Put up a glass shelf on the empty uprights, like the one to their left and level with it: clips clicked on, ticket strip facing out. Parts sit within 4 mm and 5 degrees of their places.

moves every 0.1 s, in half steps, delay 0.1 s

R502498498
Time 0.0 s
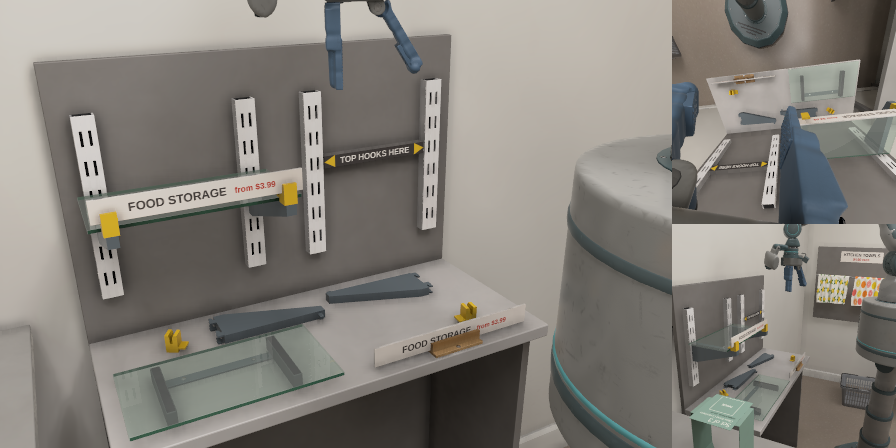C521 R500534467500600500400500496090e554410417

B495501500
B483504500
B466508500
B454512500
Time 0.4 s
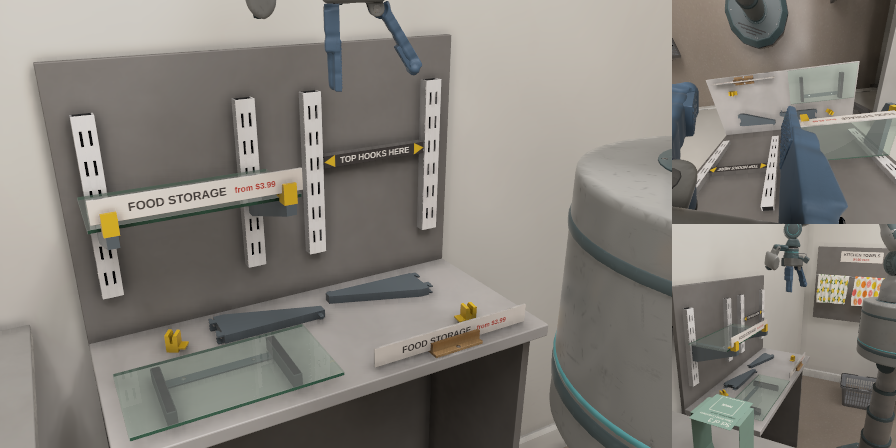C521 R500535464500600500400500496090e554410415

B449513500
B453512501
B464508501
B481504500
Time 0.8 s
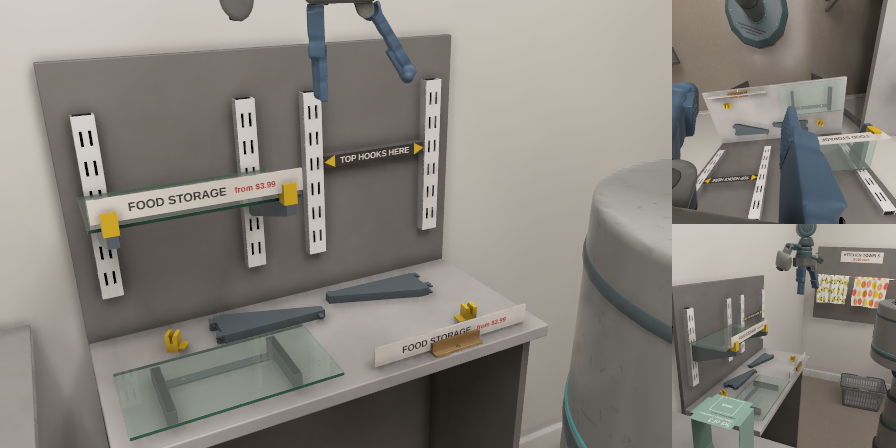C521 R495534442501600501400501495090e550410395

hold
R506498506
hold
hold
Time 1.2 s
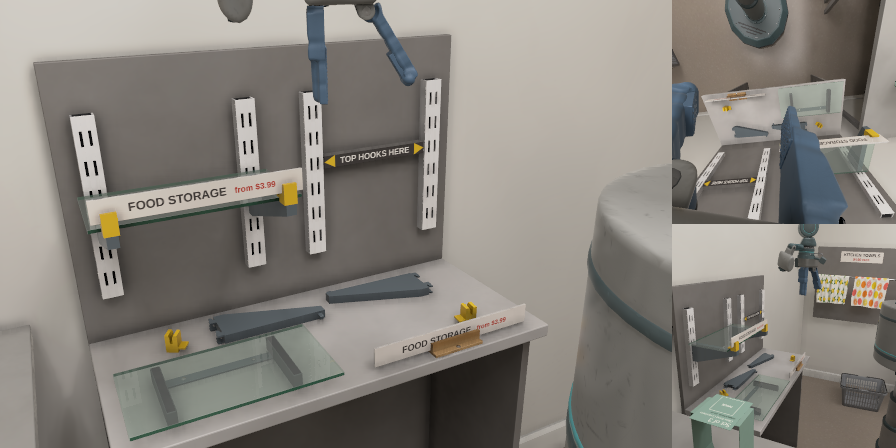C521 R495534442500600500400500496090e549410391

hold
hold
hold
hold
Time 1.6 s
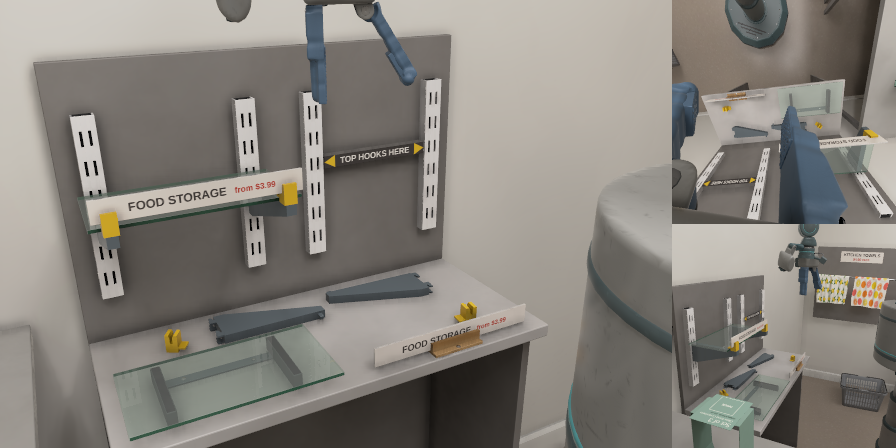C521 R495534441500600500400500496090e549410391

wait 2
R502498496
R502506498e498510502
R502518498e498522502
R504530498e498536502
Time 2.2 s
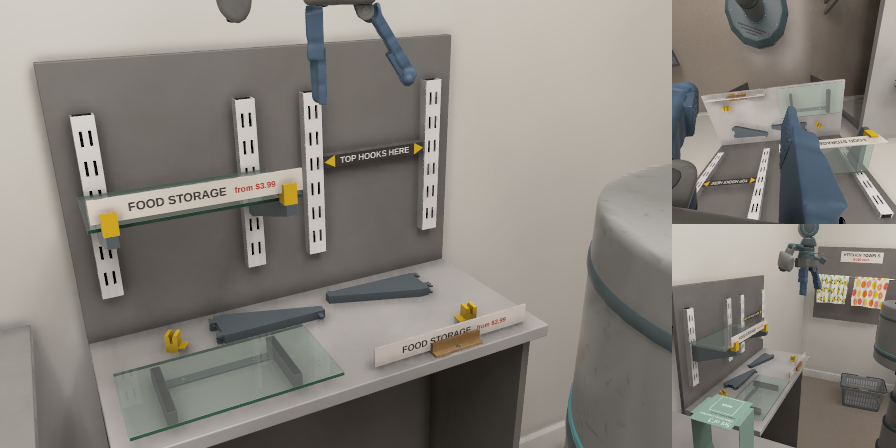C521 R495535441500600500400500496090e549412391

R504538498e498544502
R504548498e496550504
R502556498e494552506
R502550496e494550504
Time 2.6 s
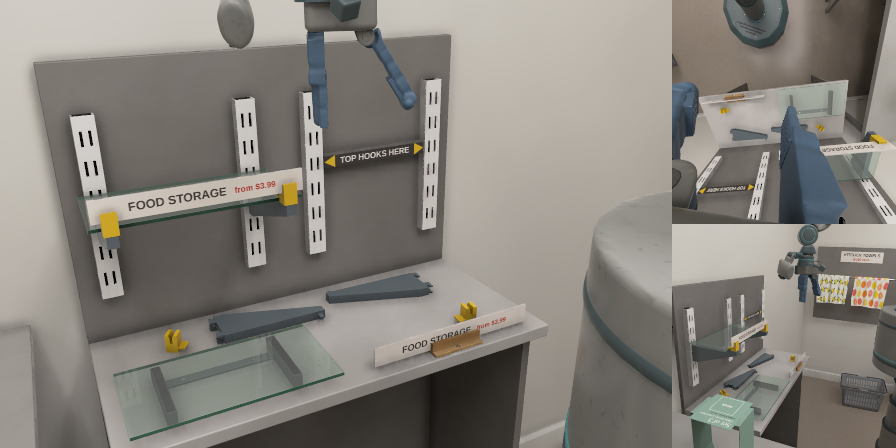C521 R495543441501600500400501496090e549418391

R502544496e498546502
R502540498e498546502
R502542498e498548504
R502542498e498548504
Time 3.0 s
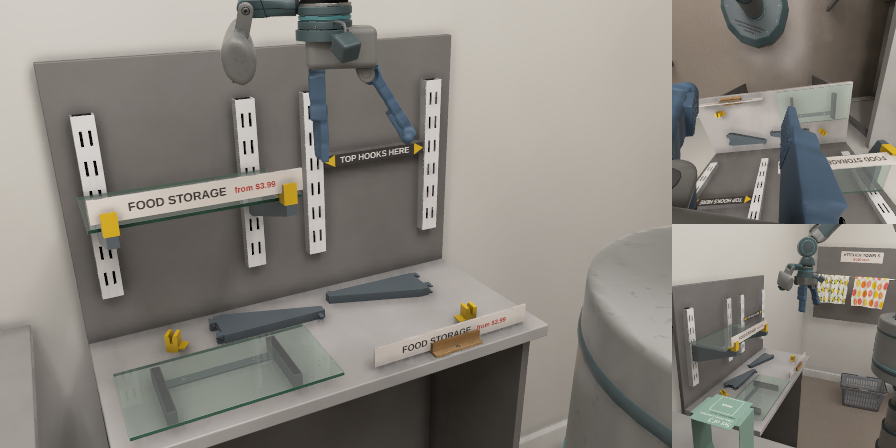C521 R495553441501600500400501496090e548428392

R502540498e498546502
R502540498e498546502
R502542498e498546502
R502542498e498546502
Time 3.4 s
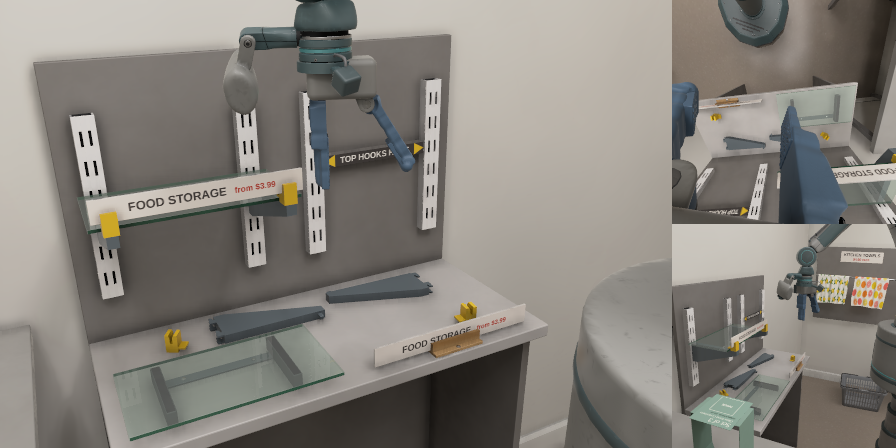C521 R495562441500600500400501496090e548437392

R502540498e498546502
R502540498e498546502
R502540498e498546502
R502540498e498546502
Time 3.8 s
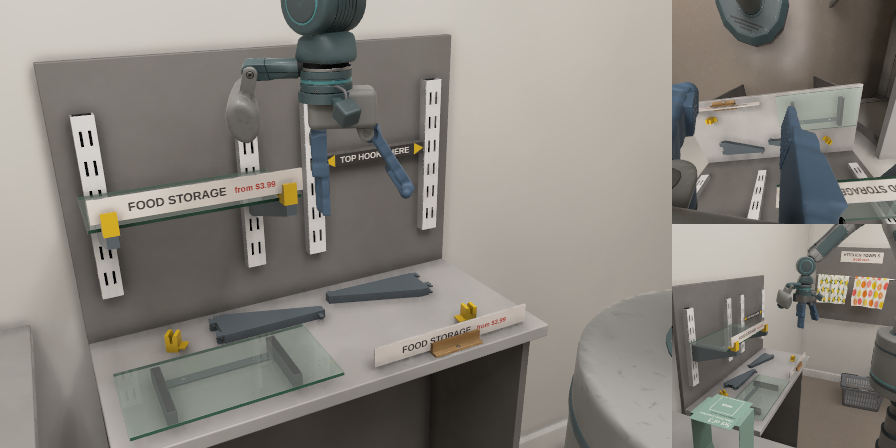C521 R495572441500600500400501496090e548448392

R502540498e500546502
R504536496e502544500
R504528496e504540496
R502514498e502526498
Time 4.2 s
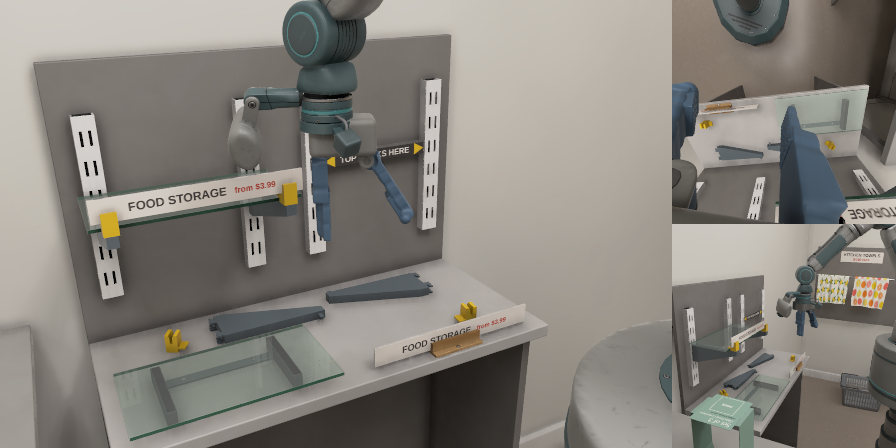C521 R495580441501600500400501496090e549455391

hold
hold
hold
hold
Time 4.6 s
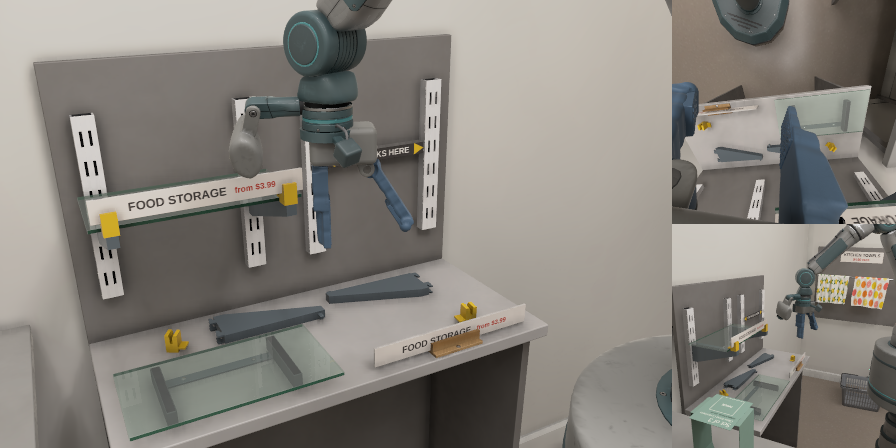C521 R495581441500600500400500496090e549458391

hold
E501501
E516509
E541524
E566539
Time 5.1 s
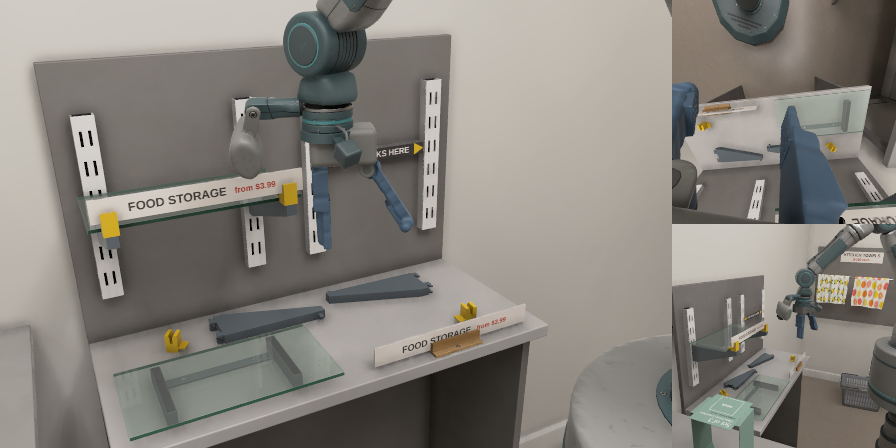C521 R495582441500600500400500496090e549458391

E575545
E560536
hold
hold
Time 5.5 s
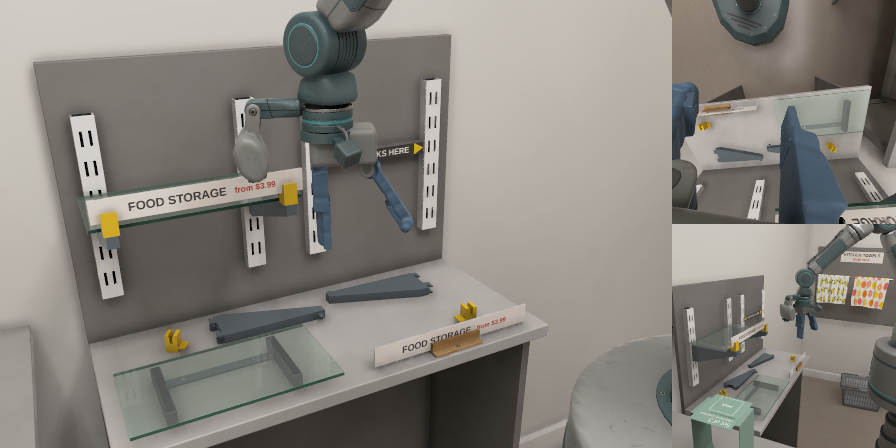C521 R495582441500600500400500496090e549458391

hold
hold
hold
hold
R504506504502494502478
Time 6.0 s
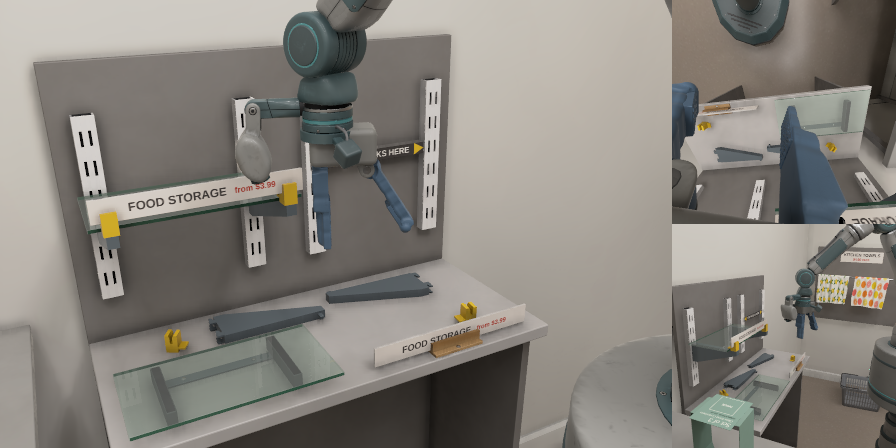C521 R495582441500600500400500496090e549458391

R506516512504486506500
R507534526507474512500
R504550543509462517500
R505568557506448517500
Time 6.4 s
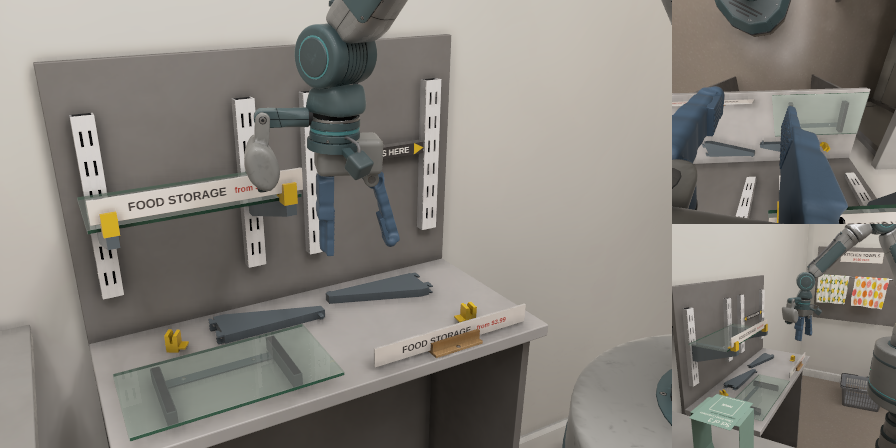C521 R495587445495600503402495483068e549458393

R502580570503440517500
R499586577501436517500
R499588578501436518500
R494586579502438522500
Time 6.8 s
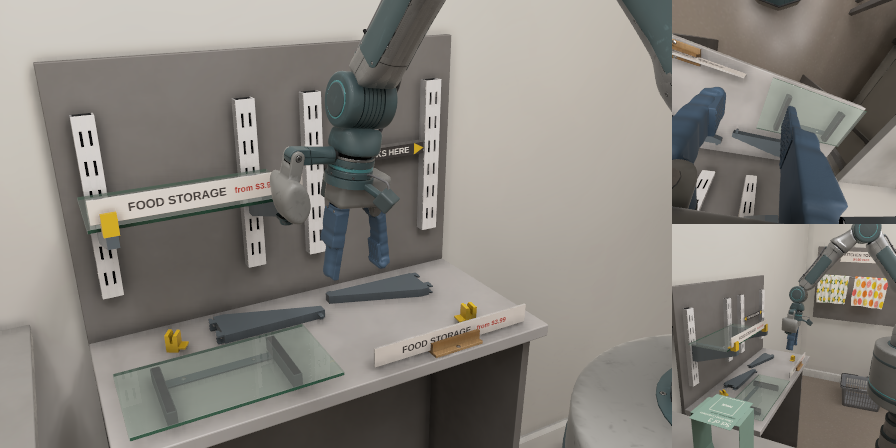C521 R495603459483598499418485445068e546467407

R486582581504438525500
R475576585507440528500
R465572583510440529500
R455564581513442530500
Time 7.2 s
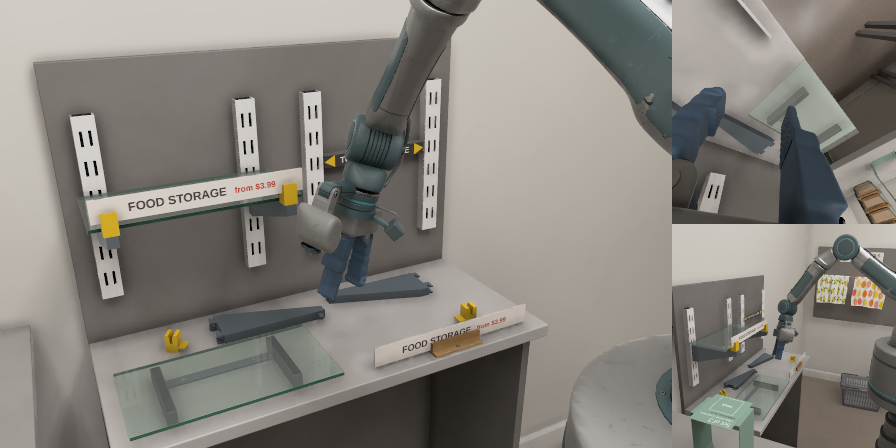C521 R490622478467594490456475414068e544490430

R446556577514442531500
R437544569517442532500
R430538561518444534500
R429530549518444535500
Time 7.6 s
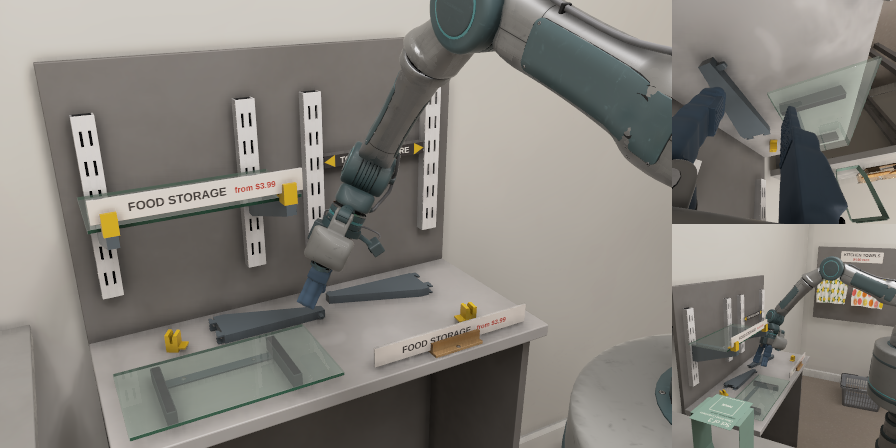C521 R480631491455588483494478403068e542507439

R434528540518446534500
R444526529518450530500
R456528518517458526500
R470524506514470519500
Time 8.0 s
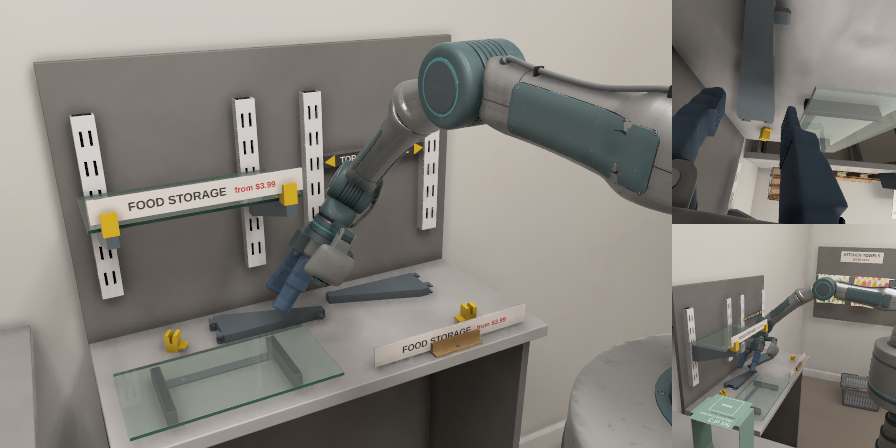C521 R467639500445579474536494407068e540535446

R483518501508482513500
R494508498
hold
hold
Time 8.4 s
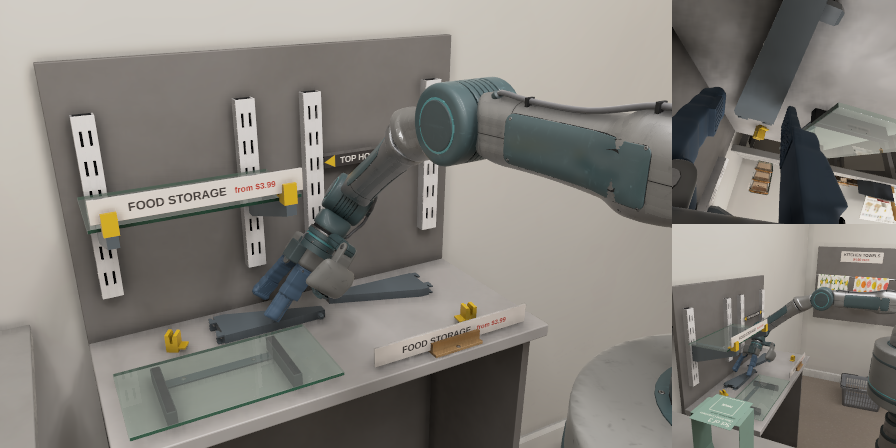C521 R465642500443577472543499410068e540542446

hold
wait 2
R502492496
hold
hold
